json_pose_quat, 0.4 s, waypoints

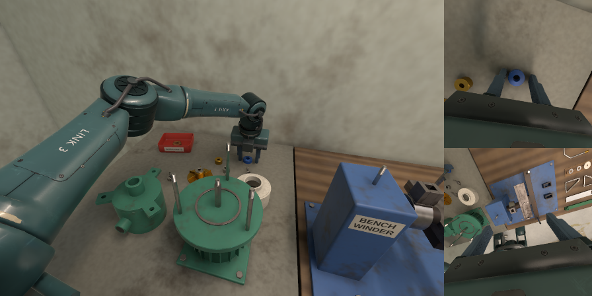R 422 -202 381, 0 0 -100, 0 -100 0, 110. L 638 137 14, 21 2 -98, 11 -99 1, 46. Base. Head 21 34. Camera 111 31 418, 77 30 -56, 36 -93 0
{"right": {"position": [0.422, -0.202, 0.381], "rotation": [0.000, -1.000, 0.000, 0.000], "gripper": 0.110}, "left": {"position": [0.638, 0.137, 0.014], "rotation": [0.002, -0.993, -0.057, -0.107], "gripper": 0.046}, "base": [0.000, 0.000, 0.000], "head": [0.369, 0.601]}

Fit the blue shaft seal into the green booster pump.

{"right": {"position": [0.422, -0.201, 0.381]}, "left": {"position": [0.639, 0.140, 0.015], "rotation": [0.005, -0.994, -0.057, -0.088]}, "base": [0.000, 0.000, 0.001]}
